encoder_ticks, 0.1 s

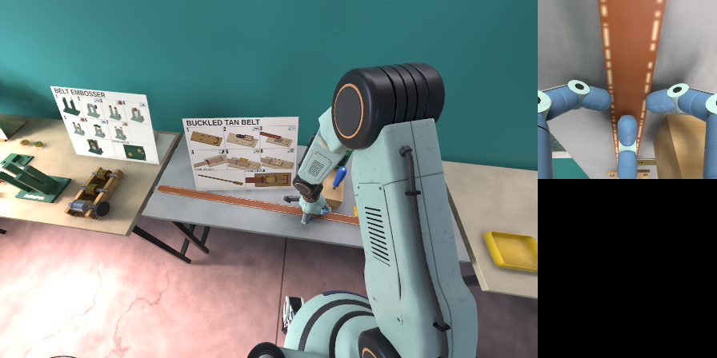R joints -21 46 119 -44 22 95, 378 88 7, 0 -25 -97, 86 -50 13, 25, tips 0 -24 133, 20 16 133, -10 6 129. Torso joints 320. Base. Head 9 57. Camera 37 220 758, 53 8 -84, 15 -99 0
1807,2567,3407,1548,2300,3126,25,0,-24,133,20,16,133,-10,6,129,320,0,0,2048,2145,2700

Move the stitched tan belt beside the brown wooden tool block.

1807,2567,3407,1548,2300,3126,12,0,-20,131,13,8,128,-14,7,130,320,0,0,2048,2145,2700
